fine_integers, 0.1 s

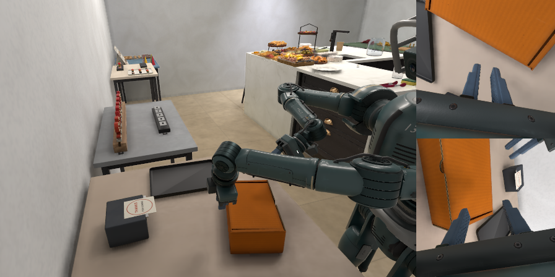R 441 -108 169, 81 23 -55, 53 11 84, 55. L 625 17 147, 4 -35 -94, -11 93 -35, 18. Base. Camera 700 628 657, -6 -90 -44, -100 8 -3
44053,-10823,16938,14545,18538,10322,5541,62500,1666,14703,-1744,30647,-5510,1840,0,0,0

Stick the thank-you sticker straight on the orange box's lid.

44068,-10852,16935,14547,18535,10327,5541,62510,1648,14685,-1743,30654,-5495,1841,129,-3193,765
